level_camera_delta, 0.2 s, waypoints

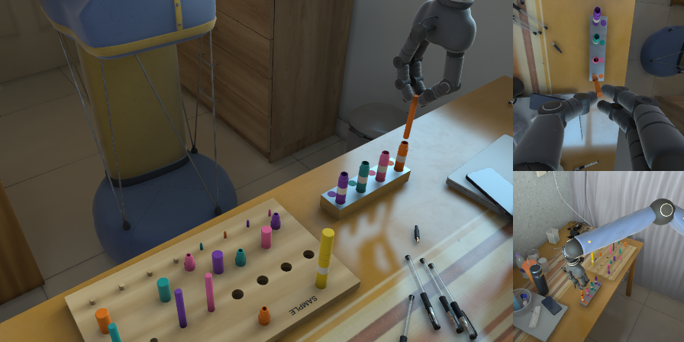R 310 474 805, -7 100 5, -57 -9 82, 1, tips 0 -13 177, 15 13 178, -15 9 177. Base. Camera 686, 0 64 77, 100 0 0

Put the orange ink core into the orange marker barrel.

R500503499500500500499t500503498i500496499m500499501 B500500500
